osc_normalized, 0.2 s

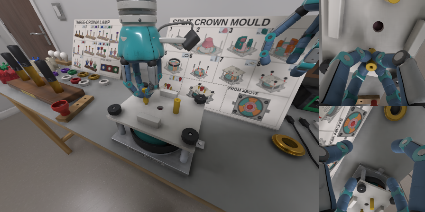R 370 -257 191, 0 0 -100, -77 63 0, 70, tips 0 -41 123, 42 0 123, 0 42 123, -42 0 123. L 381 34 121, -1 0 -100, -82 -57 1, 6, tips 0 9 122, 9 0 122, 0 -10 122, -10 0 122. Base. Head 0 38. Camera 162 0 251, 79 0 -62, 0 -100 0

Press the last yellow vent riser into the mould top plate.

[0.000, 0.000, 0.000, 0.000, 0.000, 0.000, -0.10, 0.000, 0.000, 0.000, 0.000, 0.000, 0.000, 0.000, 0.000, 0.000, 0.000, 0.000, 0.000, 0.000, -0.001, -0.003, 0.000, 0.000, 0.000, 1.00, 0.000, 0.000, 0.000, 0.000, 0.000, 0.000, 0.000, 0.000, 0.000, 0.000, 0.000, 0.000, 0.000, 0.000, 0.000, 0.000, 0.000]
